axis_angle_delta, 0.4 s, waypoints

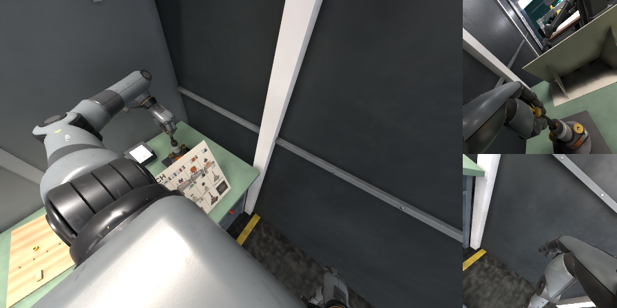R 287 -199 833, 0 1 -100, 100 0 0, 96, tips 17 -13 122, 29 106 123, 6 107 125, -18 107 121. L 331 627 1026, 1 -6 -100, -27 96 -6, 1, tips 17 -37 122, 25 -60 125, 6 -50 123, -14 -43 56. Base. Head 40 52. Camera 108 49 1544, 48 40 -78, 64 -77 0

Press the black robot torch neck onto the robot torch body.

right position: 0.0 0.0 0.0; rotation: 0.23 -0.97 0.02 0.1; thumb: 0.0 0.0 0.0; index: 0.0 0.0 0.0; middle: 0.0 0.0 0.0; ring: 0.0 0.0 0.0
left position: -0.1 0.0 -0.4; gripper: 0.0; thumb: 0.3 -2.0 -0.8; index: -0.2 2.3 -1.1; middle: 0.0 -0.2 0.1; ring: 0.0 0.0 0.0
base: 0.0 0.0 0.0
